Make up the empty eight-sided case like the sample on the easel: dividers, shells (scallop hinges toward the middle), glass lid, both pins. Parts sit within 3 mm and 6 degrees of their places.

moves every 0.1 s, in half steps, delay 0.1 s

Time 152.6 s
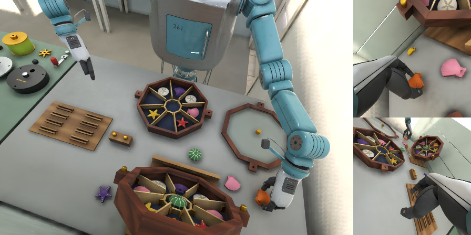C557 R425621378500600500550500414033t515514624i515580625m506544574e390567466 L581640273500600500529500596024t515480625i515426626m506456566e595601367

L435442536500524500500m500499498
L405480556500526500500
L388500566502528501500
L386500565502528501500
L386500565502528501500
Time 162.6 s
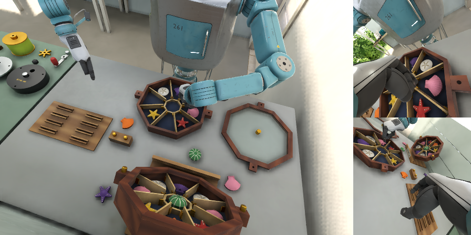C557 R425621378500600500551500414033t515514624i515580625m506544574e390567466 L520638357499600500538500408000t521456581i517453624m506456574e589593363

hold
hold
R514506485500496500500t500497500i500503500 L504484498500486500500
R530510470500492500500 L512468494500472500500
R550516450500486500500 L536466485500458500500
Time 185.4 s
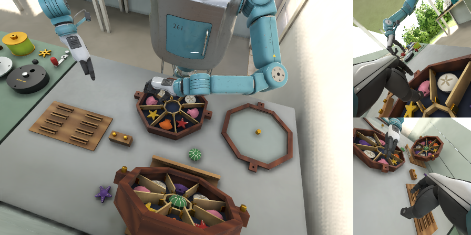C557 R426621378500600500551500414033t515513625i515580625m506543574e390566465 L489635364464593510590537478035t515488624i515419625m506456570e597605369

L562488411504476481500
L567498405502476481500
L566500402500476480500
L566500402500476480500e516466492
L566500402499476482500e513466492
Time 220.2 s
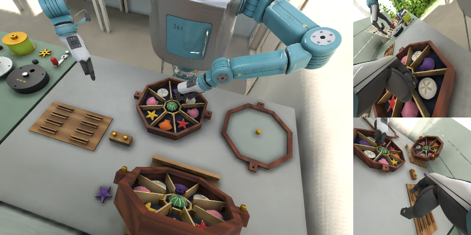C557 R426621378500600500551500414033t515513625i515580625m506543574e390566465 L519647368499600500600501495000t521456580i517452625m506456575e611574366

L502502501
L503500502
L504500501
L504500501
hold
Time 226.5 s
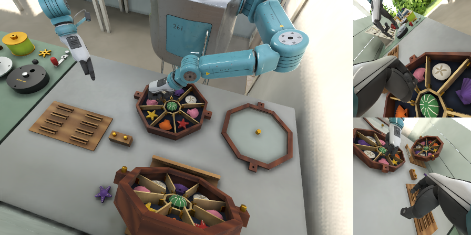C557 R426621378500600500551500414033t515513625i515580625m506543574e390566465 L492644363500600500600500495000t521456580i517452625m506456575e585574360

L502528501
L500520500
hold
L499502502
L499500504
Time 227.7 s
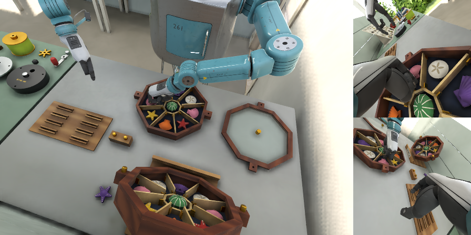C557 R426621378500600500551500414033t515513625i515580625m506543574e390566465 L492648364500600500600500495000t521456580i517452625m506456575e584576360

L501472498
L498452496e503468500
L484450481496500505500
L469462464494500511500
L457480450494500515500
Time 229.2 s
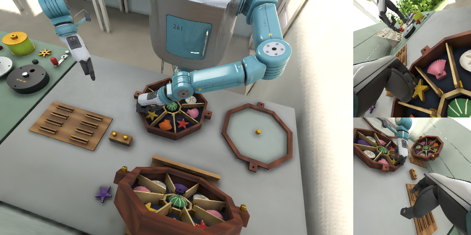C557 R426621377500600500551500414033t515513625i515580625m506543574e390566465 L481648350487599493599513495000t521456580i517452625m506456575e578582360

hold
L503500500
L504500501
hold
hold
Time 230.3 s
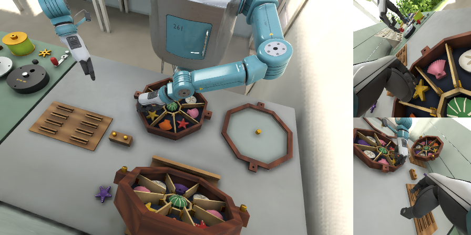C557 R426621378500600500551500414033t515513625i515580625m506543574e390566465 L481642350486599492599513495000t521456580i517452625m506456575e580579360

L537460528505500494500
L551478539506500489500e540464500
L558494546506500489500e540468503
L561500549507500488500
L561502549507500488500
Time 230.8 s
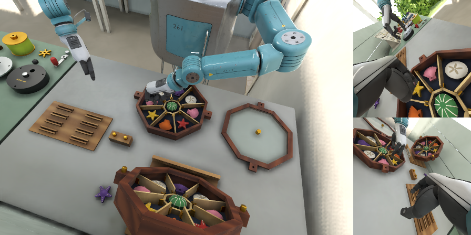C557 R426621378500600500551500414033t515513625i515580625m506543574e390566465 L493637359493600496600507495000t521456580i517452625m506456575e590570360

L550508540507500490500
L535512526505500494500
L519520514
L506526505
L499528502
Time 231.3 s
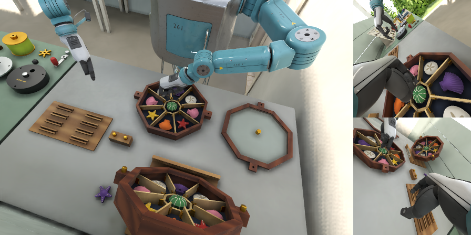C557 R426621378500600500551500414033t515513625i515580625m506543574e390566465 L503640367499600500600501496000t521456580i517452625m506456575e596571361

L499526502
L500518500
hold
L500502497
L501502496
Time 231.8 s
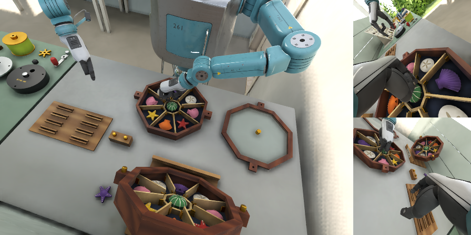C557 R426621378500600500551500414033t515513625i515580625m506543574e390566465 L503645367499600500600501496000t521456580i517452625m506456575e595574361

L504500495
L504500495
hold
hold
hold
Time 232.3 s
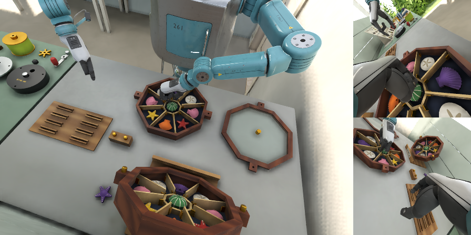C557 R426621378500600500551500414033t515513625i515580625m506543574e390566465 L503645366499600500600501496000t521456580i517452625m506456575e596574361

hold
L501500498
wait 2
L499498502
L498492503
L499470502e496476499
L500450500
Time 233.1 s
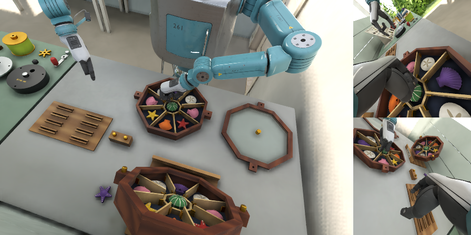C557 R426621378500600500551500414033t515513625i515580625m506543574e390566465 L503644366499600500600501496000t521456580i517452625m506456575e596572361

L500446500
L502454501
L500474500
L500492500
hold
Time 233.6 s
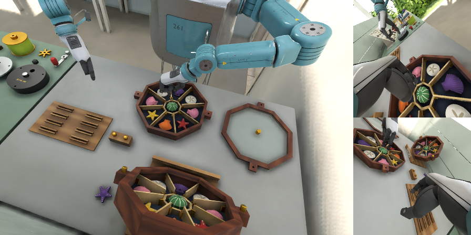C557 R426621378500600500551500414033t515513625i515580625m506543574e390566465 L503633366499600500600501496000t521456580i517452625m506456575e597567362

hold
Lt500500502i500497501
Lt499501515i498483503
Lt497517537i498464504
Lt495545541i499454500
Lt496550527i500458496
Lt497538507i500474495
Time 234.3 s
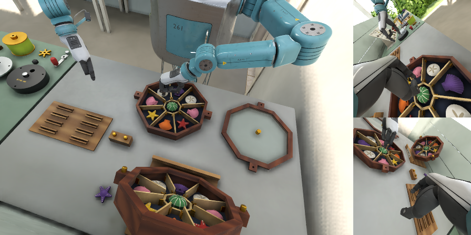C557 R426621378500600500551500414033t515513625i515580625m506543574e390566465 L503633366499600500600501496034t517483623i515412628m506456575e597567362

Lt499519498
Lt499508498
hold
L503500500t500496501i500504501
L518500493t500489501i500510501
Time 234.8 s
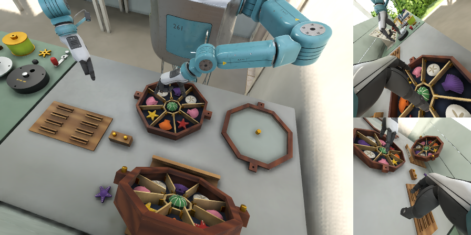C557 R426621378500600500551500414033t515513625i515580625m506543574e390566465 L503633366499600500600501496069t515511624i515397625m506456575e597567362

L538500486t500489501i500513501
L567500478t500488500
L590500467t500489500i500509500
L606500462501502498500t500489500i500510500e594504538
L614500461t500489500i500510500e595506547
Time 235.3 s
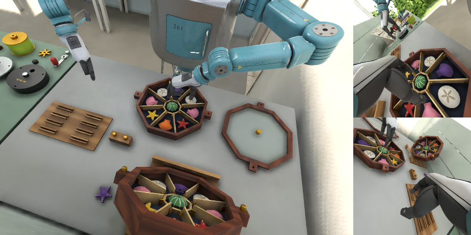C557 R426621378500600500551500414033t515513625i515580625m506543574e390566465 L519633361499600500600501496044t515494625i515413626m506456575e615568368

L618500459t500490500i500510500e590510553
L618502459498502499500t500490500i500511500e582514557
L617500458t500491500i500512500e572512557
L617500458501502498500t500491500i500507500e559510555
L618500456501502498500t500500499i500504499m500500499e550508550
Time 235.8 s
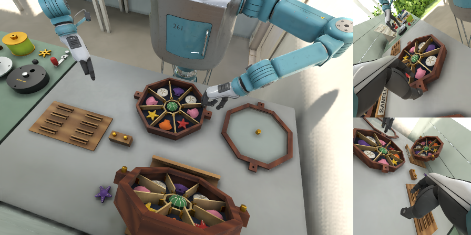C557 R426621378500600500551500414033t515513625i515580625m506543574e390566465 L553633349499600500600501494019t515477625i516431626m506457575e636572383

L617500458t500495499i500508498m500500497e541506546
L618502459t500500499i500501500m501500500e533508540
L617502458498502499500t500496500i500503500m501500500e523504530
L613506460t500495499i500504499m500500497e516504522
L599514465501502498500t500500501i500498500m499500501e507506510
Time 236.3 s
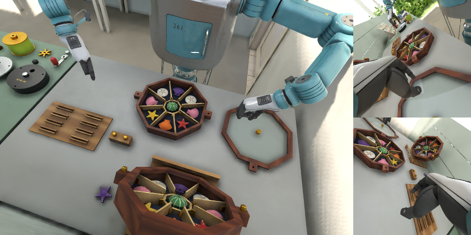C557 R426621378500600500551500414033t515513625i515580625m506543574e390566465 L582633339499600500600501493014t515474624i516435625m507457573e644573393

L571528476501502498500t500500501e502506504
L538536486
L515524494
hold
Li499500500
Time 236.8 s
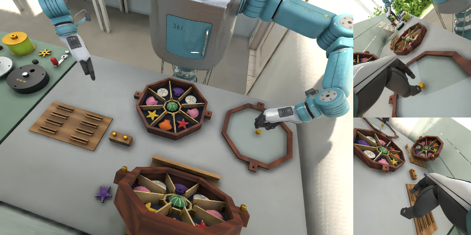C557 R426621378500600500551500414033t515513625i515580625m506543574e390566465 L595639335499600500600501492014t515473625i516433625m506457574e644574393

hold
hold
L497512500
L496532502
L496540502
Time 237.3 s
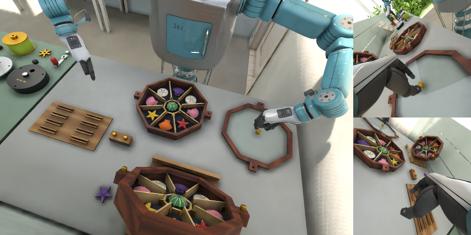C557 R426621378500600500551500414033t515513625i515580625m506543574e390566465 L594642335500600500600500492014t515473625i515433625m506457574e644575392

L500538500
L500524500
L500512500
hold
L500502500
hold
Lt499495499i500503500
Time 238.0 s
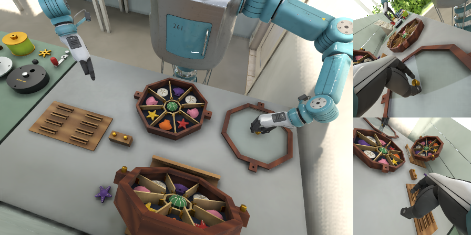C557 R426621378500600500551500414033t515513625i515580625m506543574e390566465 L594647335500600500600500492014t516474625i515433625m506457574e643577391

Lt499494499i500505500
L500502500497500500500t500494500
Lt500501500i500505500
Li500505500
Li501505500
Li501506500
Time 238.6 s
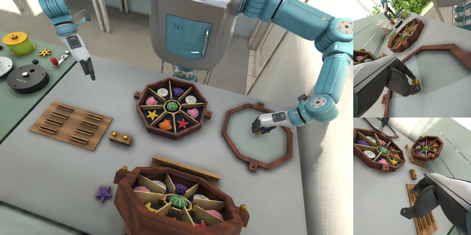C557 R426621378500600500551500414033t515513625i515580625m506543574e390566465 L594647335500600499600500492009t515472624i515439626m506457574e644577392

Li501506500
Li500506500
L501504498503500500500t501496499i501505498
Lt501491498i502509496m500500498
Lt501486497i502512495m501500497
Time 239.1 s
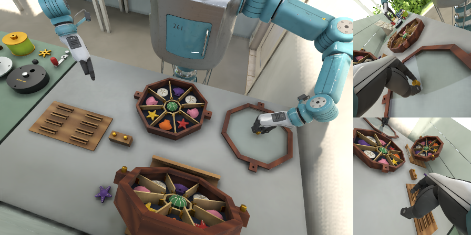C557 R426621378500600500551500414033t515513625i515580625m506543574e390566465 L594647335499600500600501492007t515472624i516444626m506457574e643577391

L502498501t501485496i502512495
L502478501i502512495m500500497
L500456500i502513495m500500497
L500440500m500500497
L496434502500502500500m500500497
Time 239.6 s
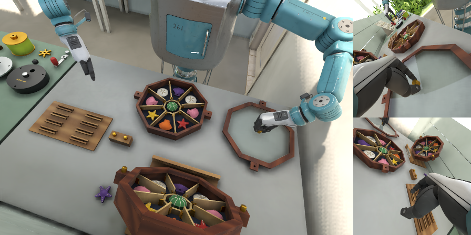C557 R426621377500600500551500414033t515513625i515580625m506543574e390566465 L594642335500600500600500492005t515470624i516444625m506456570e644575393

L484436505500508500500
L467446510500516500500m500500497
L450470517500524500500e486488479
L436488519500532500500m500500497e475490466
L428498523500536500500e469494462
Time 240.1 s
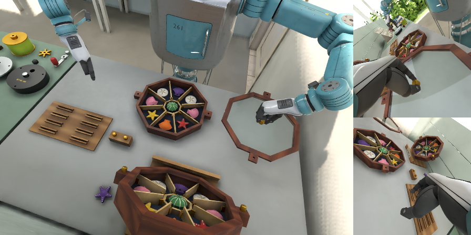C557 R426621378500600500551500414033t515513625i515580625m506543574e390566465 L586630338500600500598500479006t515470624i516443625m507456566e642572389

L425500523500536500500e462496457
L425500523500536500500m500499498
L425500523500538500500
L425498523500538500500
L425498523502536501500
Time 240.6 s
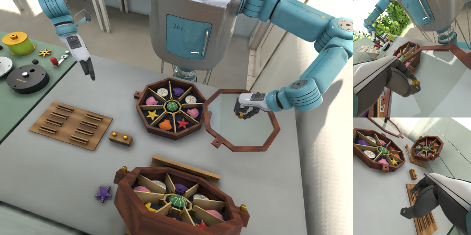C557 R426621377500600500551500414033t515513625i515580625m506543574e390566465 L566630343500600500585500447006t515470624i516443625m507455563e631572378

L425498523502536501500e442496457
L425500523500536500500e437494457
L425498523500536500500e433498462
L425498523499536502500e429500464
L425500523499536502500e422500467
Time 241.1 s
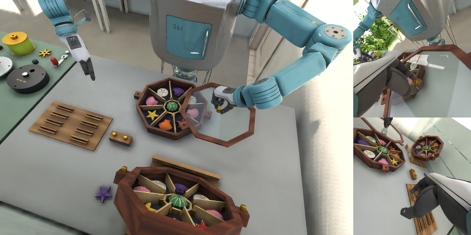C557 R426621377500600500551500414033t515513625i515580625m506543574e390566465 L546630350500600500563500422006t515470624i516443625m507455563e614572367

L425500523500536500500e420502470
L425498523500536500500e416502475
L426500525500536500500e413504479
L425498523499538502500e409502484
L425498523499536502500e407502490
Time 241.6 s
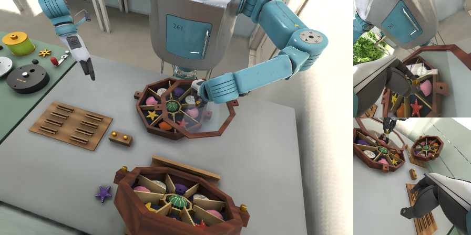C557 R426621378500600500551500414033t515513625i515580625m506543574e390566465 L524630356500600500529500404006t515470624i516443625m507455563e591572360

L428498523500534500500e410502497
L433500522500532500500e409504501
L443504519500528500500e421506505
L455510514497522500500e437508507
L474520508497514500500e461512506
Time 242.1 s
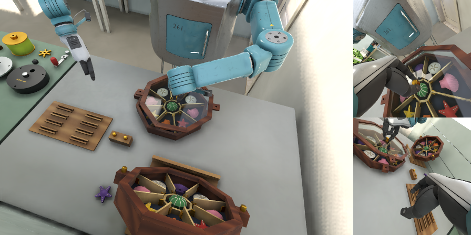C557 R426621377500600500551500414033t515513625i515580625m506543574e390566465 L509631361500600501504501400006t515470624i516443625m507455563e569574361

L488526503e482514504
L497518500500502500500e492510501
Le497502500
L500498500
hold
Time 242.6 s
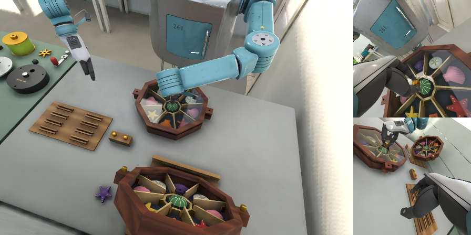C557 R426621377500600500551500414033t515513625i515580625m506543574e390566465 L506635362500600500499500400006t515470624i516443625m507455563e567576362

hold
L502502501
L502506501502502501500
L502510501
L500514503
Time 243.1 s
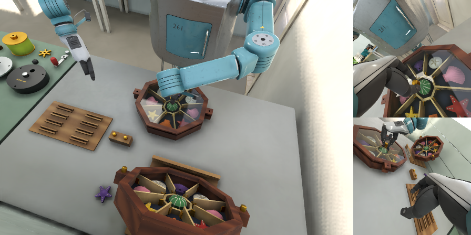C557 R426621378500600500551500414033t515513625i515580625m506543574e390566465 L506637362499600500499500400006t515470624i516443625m507455563e567577362

L500512503
hold
hold
R510504480500498500500t500503500i500497500 L500500500t501491497i502509497
R522508457t500509500i500491500 Lt500497499i500503499
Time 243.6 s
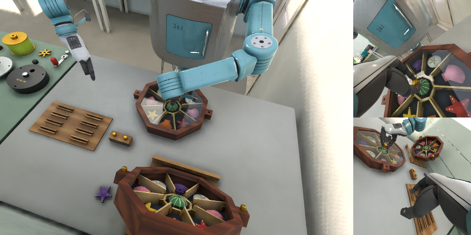C557 R426621377500600500551500414033t515513625i515580625m506543574e390565463 L506638362499600500498500400006t515470624i516443625m507455563e567578362

R537512428500498500500t500512500i500488500 Lt500501500i500499500
R548516406500496500500t500508500i500493500 L501496498t500501500i500498500
R555518391500496500500t500504499i500496499m500500499e535476376 L502472497t500502500i500498500
R558518386500496500500t500501500i500498500m500501500e549484372 L509448494500494500500t500502500i499498500
R559518385497494500500i500499500m500500501e556496382 L538450486500472500500t500505500i499493499m500500502
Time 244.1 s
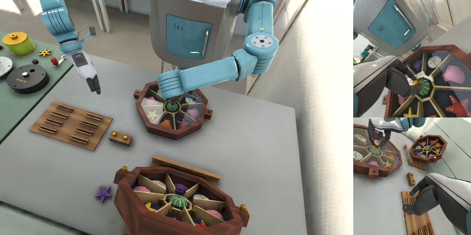C557 R437625355500600501553501415017t515524624i515569625m506543574e398559435 L507634362499600500499500400010t515473624i516441626m507455563e568575361

R559520385497494500500t500503499i500496499m500500499 L568470476501452498500t500502500i499492500m500501505e607476491
R559520389t500502500i500499500m500500501 L585484467501440498500t501500500m500501504e627482498
R554524398500496500500t500502500i500499500m500501500 L588490466500438500500m500501507e627488508
R537534425497496500500t500505499i500496499m500500498 L587490468500436500500m500500504e626492519
R520540457t500501500i500499500m500500501 L587492468502436501500m500499504e618494529
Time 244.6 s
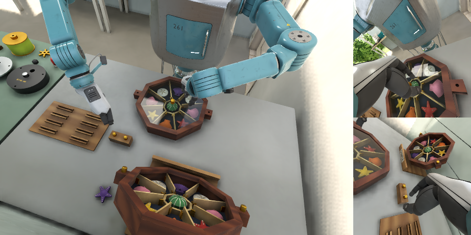C557 R452631327500600501557501418014t515527624i515567625m506544574e416566409 L526628355500600500544500410015t515474624i515433626m507457569e599571362

R506526482t500502500i500499500m500500501 L587492468502438501500m500500502e612494537
R502508494t500504499i500497499m500500498 L588492466501438498500m500500502e606496545
R498500499500500500500t500499500i500501500m500500501 L588492466501438498500m499500502e597496551
Ri500501501m500500501 L588492466500438500500m499500502e589494557
L587492468500438500500e581496561
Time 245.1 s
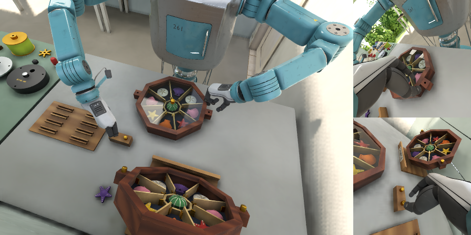C557 R454635323500600500558500418009t515530624i515565624m506543573e418568407 L549626346500600500586501450015t515474624i515432626m506456573e627569374

Rt500498501 L587492468500438500500m500500501e573498563
R500502500 L587494468501438498500e564502561
L586492465501438498500e559504565
L588492466500438500500e552502564
L588490466498436499500
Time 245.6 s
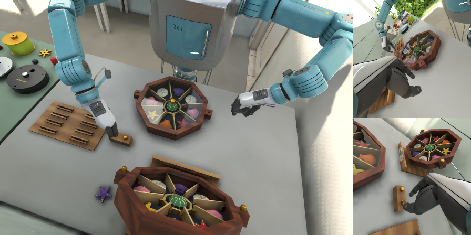C557 R454636323500600500558500418013t515527625i515566625m506544574e418568407 L572624337499600501600501505015t515474624i515432626m506457574e643570391

L585494467498438499500
L582494467500440500500
L570494473500448500500
L556494479500460500500
L535496486500476497500
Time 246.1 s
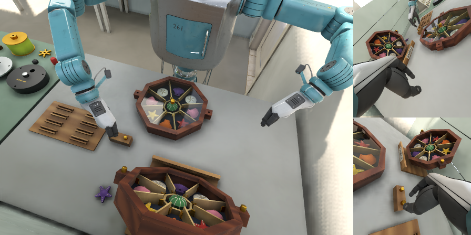C557 R454636323500600500558500418013t515527625i515566625m506544574e418568407 L593622330499600500584501555015t515474624i515432626m506457574e650571403

L519498492500486497500
L511498496500490500500
L511498496500492500500
hold
hold
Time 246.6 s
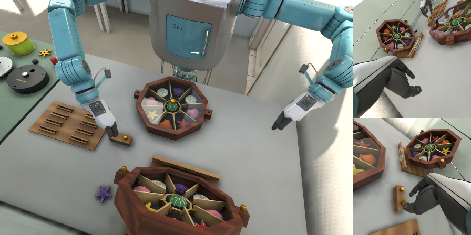C557 R454635323500600500558500418013t515527625i515566625m506544574e418568407 L598621328500600500576500564015t515474624i515432626m506457574e651572405

L500500500
hold
hold
R500516500
R500532500
R500536500
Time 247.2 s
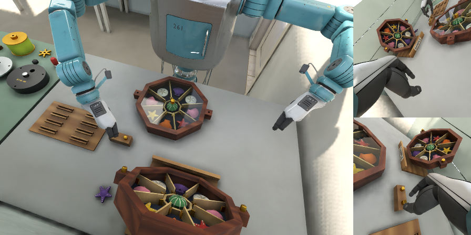C557 R454639323500600500558500418013t515527625i515566625m506544574e418570407 L598621328500600500576500564015t515474624i515432626m506457574e651572405

R500530500
R500516500
R500506500
hold
Ri499501500
hold
Rt500506500i500495500
hold
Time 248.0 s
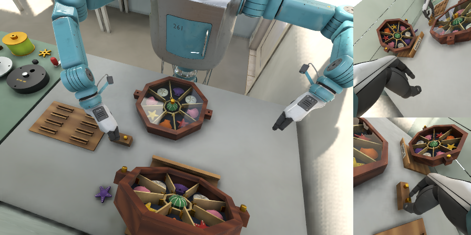C557 R454643323500600500558500418012t515528625i515566625m506544574e418573407 L598621328500600500577500564015t515474624i515432626m506457574e651572405

R500502500501500498500t500506500
Rt500505500i501494500
Rt500505500i501495500
Rt500506500i501494500
Rt500503499i500496499
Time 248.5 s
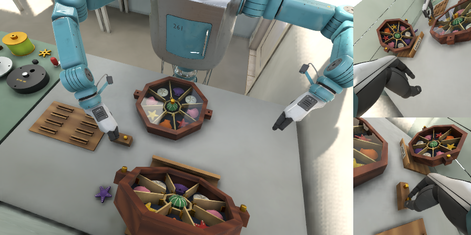C557 R454642323501600501558500418002t515534625i516559626m506544574e418573407 L598621328500600500577500564015t515474624i515432626m506457574e651572405

R500502500499500502500t501507497i501493497m500500498
Rt501511496i501490496m500500497
Rt501512496i502489496m500500497
Rt501508498i501493498m500500497
Rt501505499i501496499m500500497
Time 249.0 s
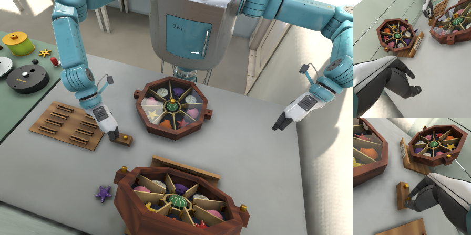C557 R454643323500600500558500418001t515535625i516558625m506544571e418573407 L598621328500600500577500564015t515474624i515432626m506457574e651572405

R500490500m500500497
R500470500m500500497
R500448500t500505498
R500434500
R521436506e501452506
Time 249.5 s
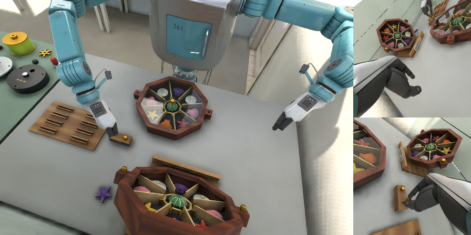C557 R454633323500600500558500418002t515535624i516559626m507544567e417568408 L598621328500600500577500564015t515474624i515432626m506457574e651572405

R561448519
R597468528
R613486533
R619496535t501506499i501494498e547452478
R621500539t501507498i501493497m500500498e558448476
